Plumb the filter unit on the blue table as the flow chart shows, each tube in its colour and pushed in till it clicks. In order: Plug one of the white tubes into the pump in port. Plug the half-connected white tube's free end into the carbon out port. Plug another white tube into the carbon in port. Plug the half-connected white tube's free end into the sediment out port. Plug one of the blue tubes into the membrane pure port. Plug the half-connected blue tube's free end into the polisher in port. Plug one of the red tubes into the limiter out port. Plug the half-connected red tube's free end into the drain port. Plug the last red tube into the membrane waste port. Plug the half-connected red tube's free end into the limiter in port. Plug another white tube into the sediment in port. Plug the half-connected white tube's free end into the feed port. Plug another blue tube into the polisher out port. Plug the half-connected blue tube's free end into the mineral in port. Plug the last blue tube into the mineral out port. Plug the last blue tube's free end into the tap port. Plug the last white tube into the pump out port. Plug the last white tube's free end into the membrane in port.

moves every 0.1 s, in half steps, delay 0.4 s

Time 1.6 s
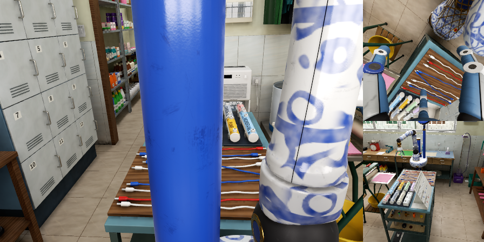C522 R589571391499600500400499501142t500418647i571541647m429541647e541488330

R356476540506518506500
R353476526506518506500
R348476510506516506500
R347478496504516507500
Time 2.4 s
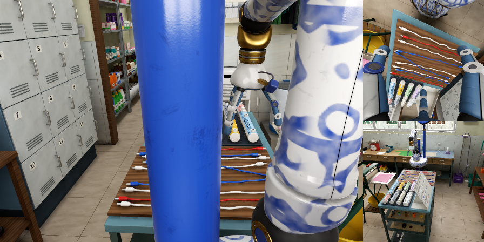C522 R534562407497600507403496524142t500418647i571541647m429541647e539487322

R357482445504512507500
R362484439503512505500
R366486425503514505500
R372488415503514505500
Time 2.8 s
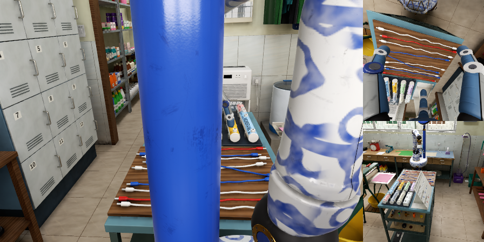C522 R503558400497599511407493535142t500418647i571541647m429541647e538487319

R382490402503514505500
R391492392501512506500
R402494384501512506500
R411496376503514505500
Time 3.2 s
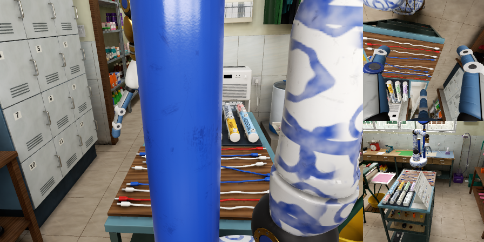C522 R474555387496599515411490544142t500418647i571541647m429541647e535487320

R421496368503514505500
R428498364502512503500
R433500361500512504500
R434502363500512504500
